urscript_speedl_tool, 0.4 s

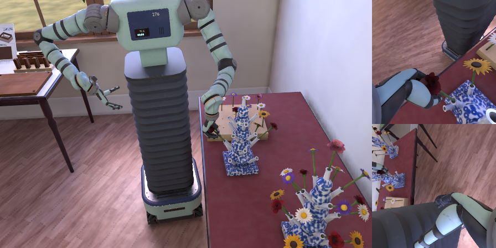R -387 781 1285, 86 22 45, 7 84 -54, 81, tips 13 -10 103, 18 89 104, 3 90 105. L 89 872 1058, 58 82 6, 81 -58 12, 0, tips 13 -31 104, 20 -46 104, 5 -41 104. Base. Camera 1781, -4 60 80, 100 6 0

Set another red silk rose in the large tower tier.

speedl(in_tool([0.000, 0.000, 0.000, 0.00, 0.00, 0.00]), a=5) # right
rq_move(0) # right
set_thumb([0.000, 0.000, 0.000]) # right
set_index([0.000, 0.000, 0.000]) # right
set_middle([0.000, 0.000, 0.000]) # right
speedl(in_tool([0.000, 0.000, 0.007, 0.00, 0.00, 0.00]), a=5) # left
rq_move(255) # left
set_thumb([-0.002, 0.006, 0.002]) # left
set_index([0.000, -0.004, 0.001]) # left
set_middle([0.000, 0.000, 0.000]) # left
set_base([0.000, 0.000, 0.000])
